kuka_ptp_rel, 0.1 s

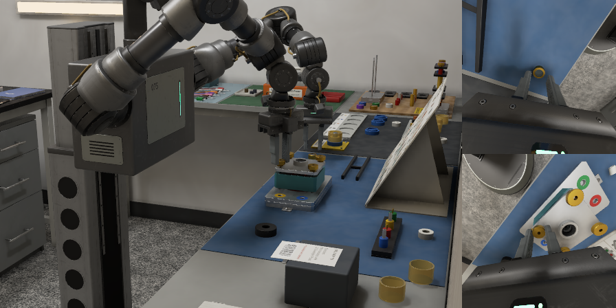R joints 136 -8 -126 105 -38 34 -124, 441 15 105, 0 0 -100, 53 85 0, 25. L joints 127 55 -130 123 -73 13 -106, 427 392 42, 0 0 -100, -98 -20 0, 32. Torso joints 577. Base. Camera 908 -1486 566, -36 89 -28, 93 37 0

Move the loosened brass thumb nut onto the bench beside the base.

R: PTP_REL {A1 0.40, A2 -0.20, A3 -0.65, A4 0.01, A5 0.99, A6 0.22, A7 -6.50}
R: GRIP(20.6)
L: PTP_REL {A1 -0.03, A2 -0.07, A3 0.01, A4 -0.04, A5 0.01, A6 0.02, A7 0.02}
